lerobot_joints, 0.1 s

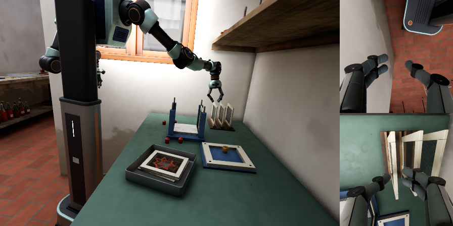R joints 27 41 54 28 -81 50, 502 -625 188, 5 -16 -99, 30 -94 17, 22, tips 0 -20 145, 12 20 146, -12 19 147. L joints -28 8 137 6 -107 12, 263 257 204, 2 2 -100, -99 -11 -2, 32, tips 0 25 145, 12 -24 147, -12 -24 147. Torso joints 871. Base. Camera -790 -778 437, 89 35 -28, 38 -92 7
{"right_j1.pos": 26.7, "right_j2.pos": 40.8, "right_j3.pos": 53.5, "right_j4.pos": 28.1, "right_j5.pos": -81.4, "right_j6.pos": 50.3, "right_grip.pos": 18, "right_thumb_x.pos": 0.0, "right_thumb_y.pos": -20.2, "right_thumb_z.pos": 145.5, "right_index_x.pos": 11.5, "right_index_y.pos": 19.5, "right_index_z.pos": 146.3, "right_middle_x.pos": -11.5, "right_middle_y.pos": 19.1, "right_middle_z.pos": 146.5, "left_j1.pos": -27.7, "left_j2.pos": 8.2, "left_j3.pos": 136.8, "left_j4.pos": 6.2, "left_j5.pos": -107.5, "left_j6.pos": 11.9, "left_grip.pos": 25, "left_thumb_x.pos": 0.0, "left_thumb_y.pos": 25.2, "left_thumb_z.pos": 145.3, "left_index_x.pos": 11.5, "left_index_y.pos": -23.5, "left_index_z.pos": 146.5, "left_middle_x.pos": -11.5, "left_middle_y.pos": -24.1, "left_middle_z.pos": 146.7, "t1.pos": 871.1, "forward.pos": 0.0, "left.pos": 0.0, "turn_left.pos": 0.0}

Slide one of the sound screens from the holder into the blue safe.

{"right_j1.pos": 26.9, "right_j2.pos": 40.4, "right_j3.pos": 52.1, "right_j4.pos": 27.8, "right_j5.pos": -80.1, "right_j6.pos": 49.8, "right_grip.pos": 15, "right_thumb_x.pos": 0.0, "right_thumb_y.pos": -17.2, "right_thumb_z.pos": 144.5, "right_index_x.pos": 11.5, "right_index_y.pos": 17.5, "right_index_z.pos": 145.3, "right_middle_x.pos": -11.5, "right_middle_y.pos": 17.1, "right_middle_z.pos": 145.5, "left_j1.pos": -27.7, "left_j2.pos": 8.1, "left_j3.pos": 136.8, "left_j4.pos": 6.2, "left_j5.pos": -107.5, "left_j6.pos": 11.9, "left_grip.pos": 26, "left_thumb_x.pos": 0.0, "left_thumb_y.pos": 25.1, "left_thumb_z.pos": 145.2, "left_index_x.pos": 11.5, "left_index_y.pos": -23.1, "left_index_z.pos": 146.8, "left_middle_x.pos": -11.5, "left_middle_y.pos": -23.8, "left_middle_z.pos": 146.7, "t1.pos": 871.1, "forward.pos": -0.2, "left.pos": 0.2, "turn_left.pos": 0.0}
